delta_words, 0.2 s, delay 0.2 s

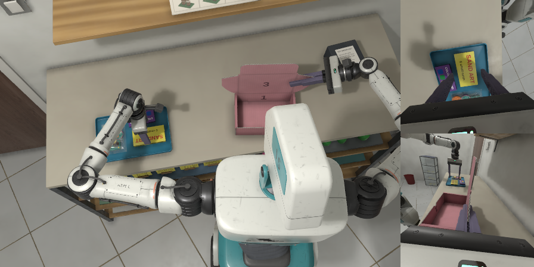R 258 1245 706, -94 34 2, 2 0 100, 2. L -305 1331 563, -1 100 0, 15 0 -99, 84. Base. Camera 2240, -7 92 38, 100 7 0

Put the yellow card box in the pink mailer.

R right 0 close 2 L left 3 down 42 near 1 B500500500
